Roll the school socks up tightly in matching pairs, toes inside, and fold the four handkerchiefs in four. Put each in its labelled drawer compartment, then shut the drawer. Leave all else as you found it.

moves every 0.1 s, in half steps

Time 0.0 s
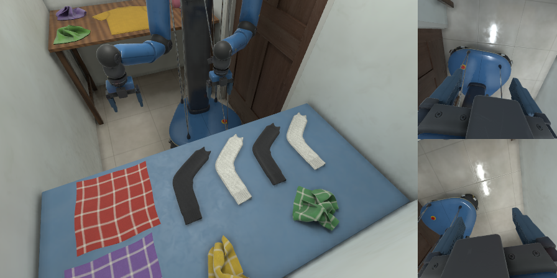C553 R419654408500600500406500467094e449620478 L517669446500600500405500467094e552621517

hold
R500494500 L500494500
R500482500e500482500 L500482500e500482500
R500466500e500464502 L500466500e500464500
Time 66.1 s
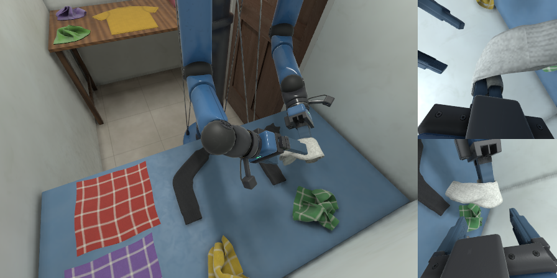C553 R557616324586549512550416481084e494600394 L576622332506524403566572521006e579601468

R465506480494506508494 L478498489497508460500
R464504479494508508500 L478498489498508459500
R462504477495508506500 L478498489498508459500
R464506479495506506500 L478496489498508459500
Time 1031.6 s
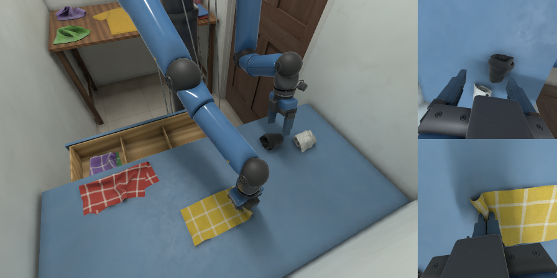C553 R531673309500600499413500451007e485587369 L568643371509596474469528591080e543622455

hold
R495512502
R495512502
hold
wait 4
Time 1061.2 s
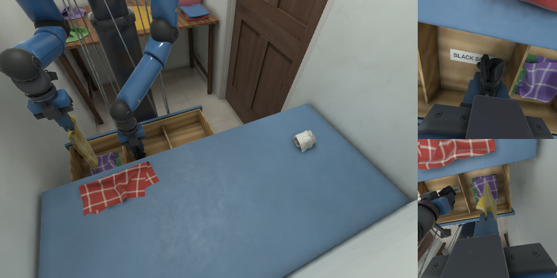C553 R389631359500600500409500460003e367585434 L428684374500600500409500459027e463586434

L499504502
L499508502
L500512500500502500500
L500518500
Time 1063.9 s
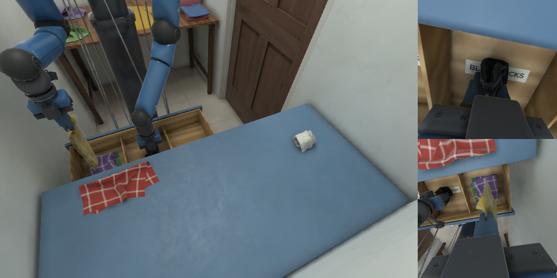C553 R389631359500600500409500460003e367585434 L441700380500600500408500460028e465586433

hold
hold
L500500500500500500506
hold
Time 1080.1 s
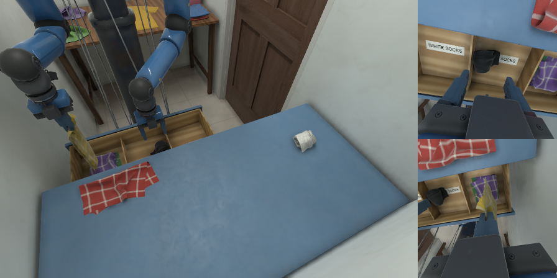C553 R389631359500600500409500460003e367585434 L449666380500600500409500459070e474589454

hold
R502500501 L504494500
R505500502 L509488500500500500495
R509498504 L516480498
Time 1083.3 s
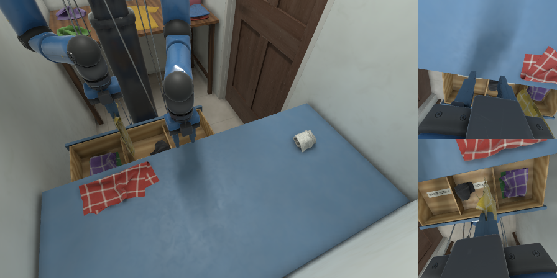C553 R423630373500600500409500460003e360587420 L483640352499600500408499460044e475586432

hold
hold
hold
hold
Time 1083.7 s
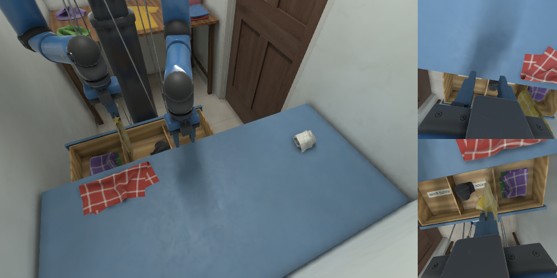C553 R423630373500600500409500460003e360587420 L483641352499600500408500460044e475586432

hold
hold
hold
hold
hold
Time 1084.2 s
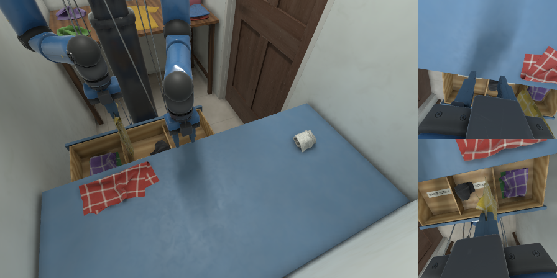C553 R423630373500600500409500460003e360587420 L483641352499600500408500460044e475586432

hold
hold
hold
hold
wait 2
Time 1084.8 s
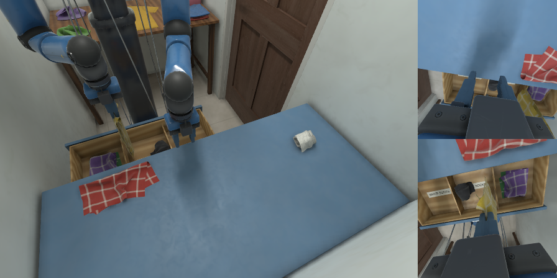C553 R423630373500600500409500460003e360587420 L483641352499600500408500460044e475586432

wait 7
R496502498
R491506496
R485512493
R480516491
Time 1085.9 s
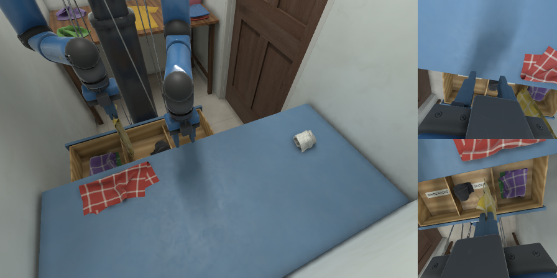C553 R421631373500600500409500460003e359587421 L483641352499600500408499460044e475586432

R476520489
R476522489
R476522489
R475522491
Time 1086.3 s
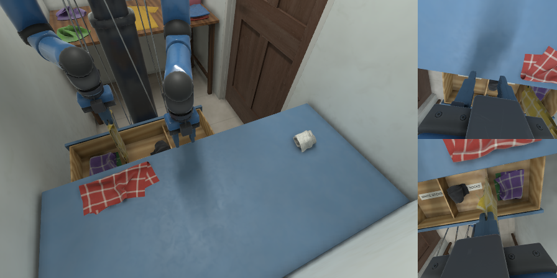C553 R415637370500600500409500460003e358586425 L483641352499600500408500460044e475586432

R476522489
R478524490
R478526490
R478526490
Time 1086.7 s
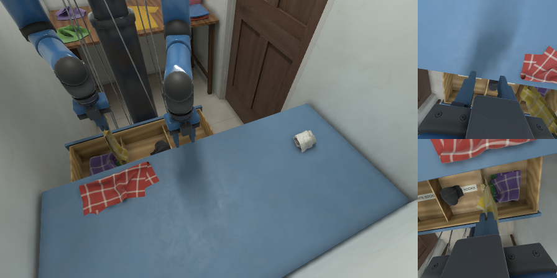C553 R410642368500600500409500460003e358585428 L483641352499600500408499460044e475586432

R478524490
R476520489
R473518488
R470516489
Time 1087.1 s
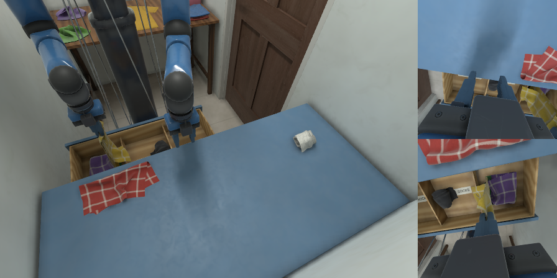C553 R406647366500600500409501460003e360585431 L483641352499600500408499460044e475586432

R471516487
R471516487499500502500
R471514487
R471512487
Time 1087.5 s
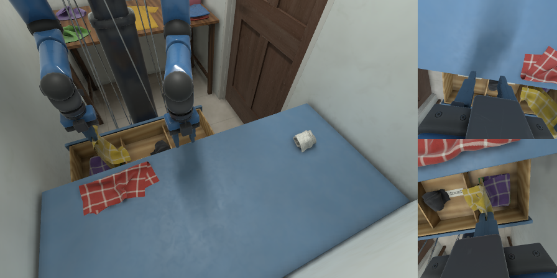C553 R399650363500600500409500460003e362585433 L483641353499600500408499460044e475586432

R472514489
R472518489
R474520488
R476522489
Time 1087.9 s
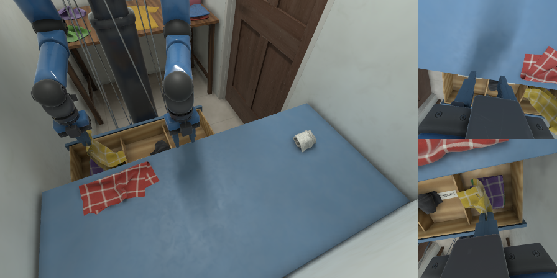C553 R392655360500600500409500460003e366585434 L483640353499600500408499460044e475586432

R476524489
R478524490
R481524489
R481526489
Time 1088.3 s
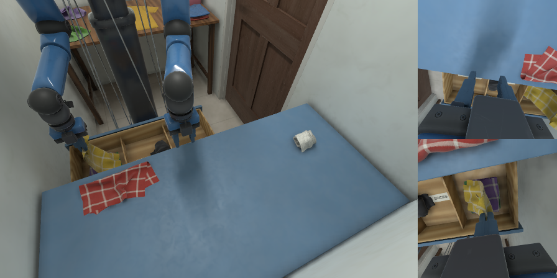C553 R387660358500600500409500460003e369585434 L483641352499600500408499460044e475586432

R480528491
R481528494
R482528492
R482528492
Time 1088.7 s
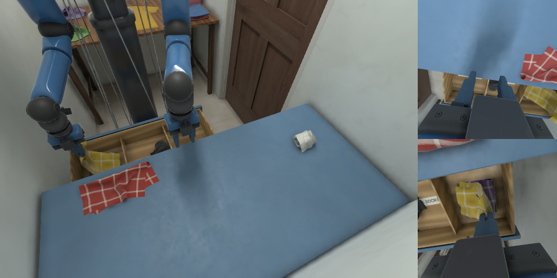C553 R383666356500600500409500460003e371586431 L483641352499600500408500460044e475586432

R484528493
R484528493
R484528493
R484528493
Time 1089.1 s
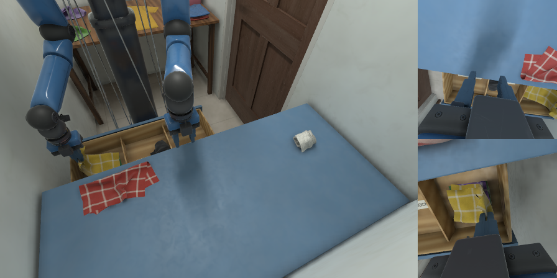C553 R380673354500600500409500460003e373587428 L483641352499600500408500460044e475586432

R485528495
R486524496
R489518495
R494512495
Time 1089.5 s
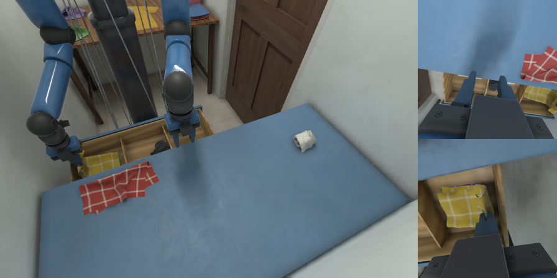C553 R376679353500600500409500460003e374587426 L483641352499600500408500460044e475586432

R496506498
hold
hold
hold
R504500502
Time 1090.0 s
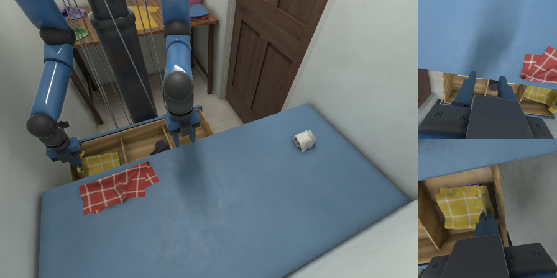C553 R376680352500600500409500460003e374587425 L483641353499600500408500460044e475586432

R509500504
R513500506
R516502507
R517502510
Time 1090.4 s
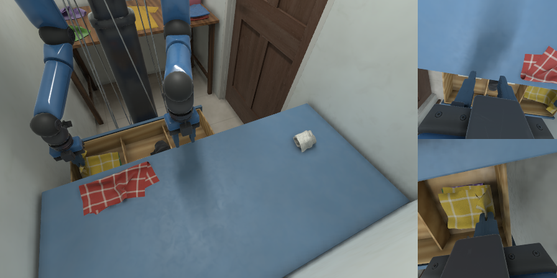C553 R378680354499600500409500460003e374587426 L483641352499600500408500460044e475586432

R519504511499500497500
R520506509
R518508508
R516510507
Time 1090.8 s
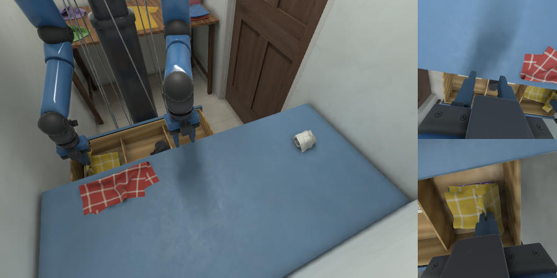C553 R382681356500600500409500460003e372587427 L483641353499600500408500460044e475586432

R518514508
R519514506
R517512506
R518512508
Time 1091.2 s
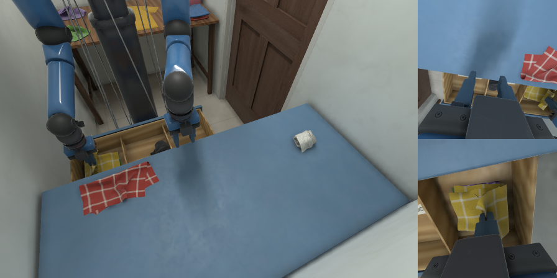C553 R386685357500600500409500459003e371587426 L483641352499600500408500460044e475586432

R518512508
R518512508
R518512508
R517512510
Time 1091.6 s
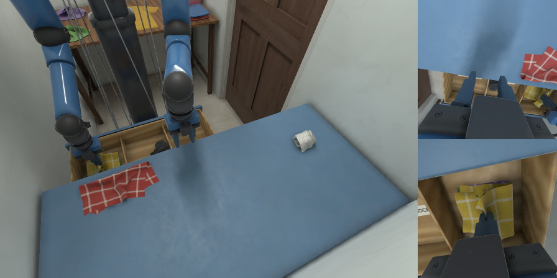C553 R390687359500600499409500460003e370587425 L483641352499600500408500460044e475586432

R517512510
R518512508
R518514508
R513516506
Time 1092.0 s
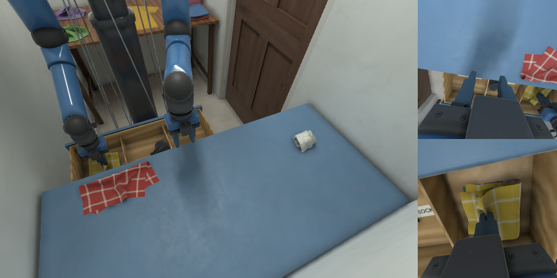C553 R395690361500600500409500460003e369588423 L483641353499600500408500460044e475586432

R507516503
R500518500
R495520498
R491516496
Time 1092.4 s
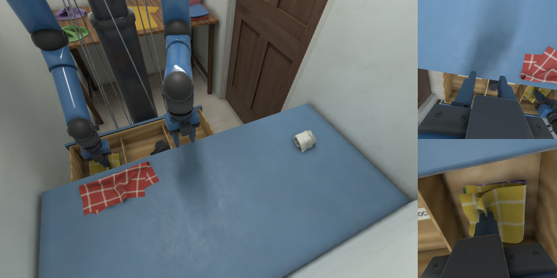C553 R395695361501600500409500460003e370588420 L483641352499600500408500460044e475586432

R489512495
R489510495
R491506496
R495502498
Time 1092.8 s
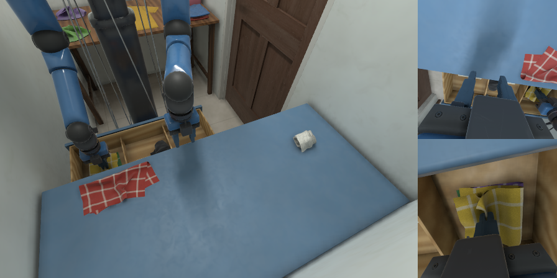C553 R393697360501600500409501460003e371588419 L483641352499600500408500460044e475586432

hold
hold
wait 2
R500502500
hold
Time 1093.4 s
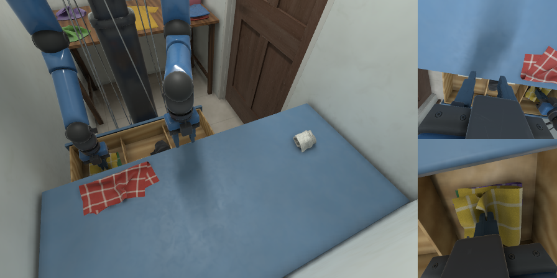C553 R392697360501600500409500460003e371588419 L483641352499600500408500460044e475586432

R500502500
hold
hold
R500502500
